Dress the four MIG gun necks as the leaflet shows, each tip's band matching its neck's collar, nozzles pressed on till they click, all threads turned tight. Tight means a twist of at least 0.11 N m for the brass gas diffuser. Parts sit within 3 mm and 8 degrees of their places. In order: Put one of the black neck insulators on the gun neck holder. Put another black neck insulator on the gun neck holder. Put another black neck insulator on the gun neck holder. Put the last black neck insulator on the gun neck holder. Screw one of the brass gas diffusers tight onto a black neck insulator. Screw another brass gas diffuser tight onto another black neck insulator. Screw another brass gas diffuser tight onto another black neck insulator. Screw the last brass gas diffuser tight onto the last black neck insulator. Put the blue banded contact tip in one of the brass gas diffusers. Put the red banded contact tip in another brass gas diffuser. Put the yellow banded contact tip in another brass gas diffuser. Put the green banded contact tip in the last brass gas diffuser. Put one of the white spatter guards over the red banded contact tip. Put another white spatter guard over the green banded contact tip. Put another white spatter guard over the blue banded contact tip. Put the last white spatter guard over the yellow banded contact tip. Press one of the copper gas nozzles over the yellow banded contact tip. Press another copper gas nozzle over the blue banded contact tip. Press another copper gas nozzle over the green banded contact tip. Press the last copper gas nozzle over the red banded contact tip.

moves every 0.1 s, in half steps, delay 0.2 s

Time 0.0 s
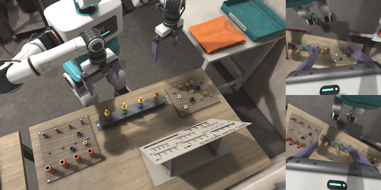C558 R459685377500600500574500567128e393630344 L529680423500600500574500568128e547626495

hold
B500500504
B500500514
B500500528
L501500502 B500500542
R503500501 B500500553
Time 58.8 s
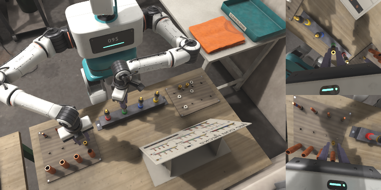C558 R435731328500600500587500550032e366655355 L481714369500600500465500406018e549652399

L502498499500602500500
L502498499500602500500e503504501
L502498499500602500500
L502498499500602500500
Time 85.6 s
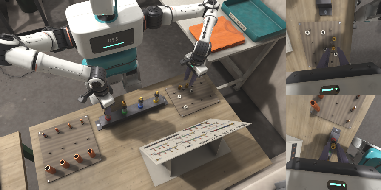C558 R460714360500600500435500576028e391618361 L568731416500600500449500586033e589664488

R502500499500398500500
R500500500500398500500
R500500500500398500500e492522488
R500500500500398500500
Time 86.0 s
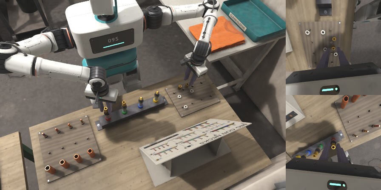C558 R460714360500600500401500510028e389623358 L568731416500600500449500586033e589664488

R500500500500398500500
R499500498500398500500e493520490
R500500500500398500500
R500500500500398500500
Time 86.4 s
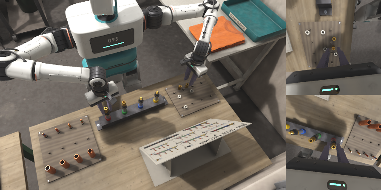C558 R460714360500600500421500438028e387629355 L568731416500600500448500586033e589664488

R500502500500398500500e497520493
R500502500500398500500
R501500502500396500500
R500500500500396500500e499516494
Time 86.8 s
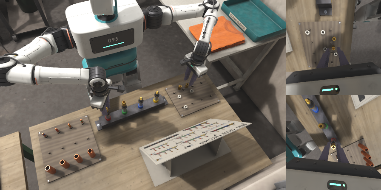C558 R460714359500600500487500401028e386633353 L568731416500600500448500586033e589664488

R500500500500398500500
R500500500500398500500
R500500500500398500500
R500500500500398500500e500512496
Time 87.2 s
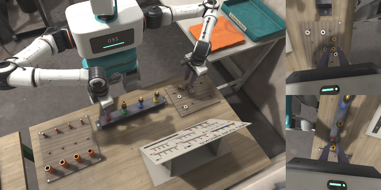C558 R460714360500600500560500420028e386637352 L568731416500600500448500586033e589664488

R500500500501400502500
R500500500500406500500
R500500500500420500500
R500500500500452500500
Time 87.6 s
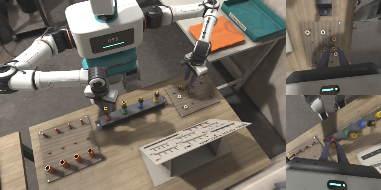C558 R460714360500600500599500484028e386640350 L568731416500600500448500586033e589664488

hold
hold
R500500500498500501473
hold
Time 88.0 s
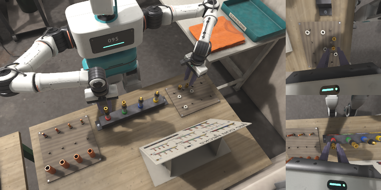C558 R460714360500600500597500522028e385643350 L568731416500600500448500586033e589664488

R500500500500500500500
hold
hold
hold
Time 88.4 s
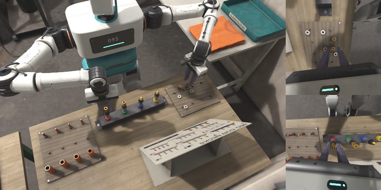C558 R460714360500600500597500523028e386643350 L568731416500600500448500586033e589664488

R500500500500506500500
R500500500500534500500e500488504
R500500500500566500500
R500500500500588500500
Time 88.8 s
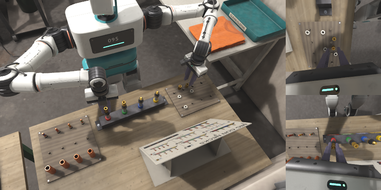C558 R460714360500600500598500521018e386643350 L568731416500600500449500586033e589664488

R500500500500598500500
R500500500500602500500e501480506
R500500500500602500500
R500500500500602500500
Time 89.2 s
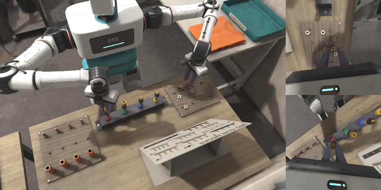C558 R460714360500600500592500462018e386640351 L568731416500600500449500586033e589664488

R500500500500602500500e501482506
R500500500499602498500
R500500500500602500500
R500500500500604500500e502478508
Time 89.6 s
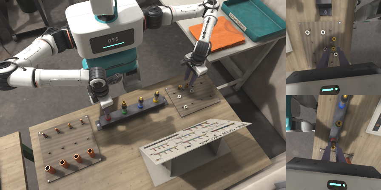C558 R460714359500600500539500408018e386636352 L568731416500600500448500586033e589664488

R500500500500604500500
R500500500500602500500
R500498500500602500500e503478512
R500498500500602500500
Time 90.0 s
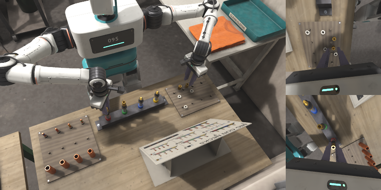C558 R460714359500600500463500407018e387632354 L568731416500600500448500586033e589664488

R500498500500602500500
R500498500500602500500
R501498502500602500500e509470514
R501498502500602500500
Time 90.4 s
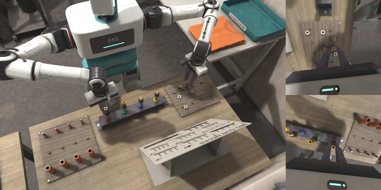C558 R460714359500600500409500459018e387627356 L568731416500600500449500586033e589664488

R501498502500602500500
R501498502500604500500
R501498502500602500500
R501498502500594500500e512470521
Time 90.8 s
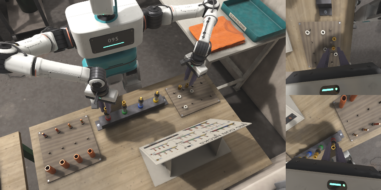C558 R460714359500600500406500534018e389622359 L568731416500600500448500586033e589664488

R501498502500580500510
R501498502500548500509
hold
R501498502500502500500
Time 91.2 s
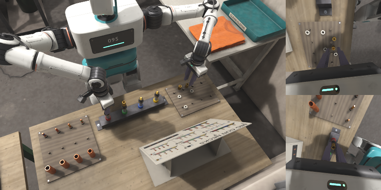C558 R460714359500600500450500586018e391616362 L568731416500600500448500586033e589664488

hold
hold
R499500498500492500500
R499500498500462500500
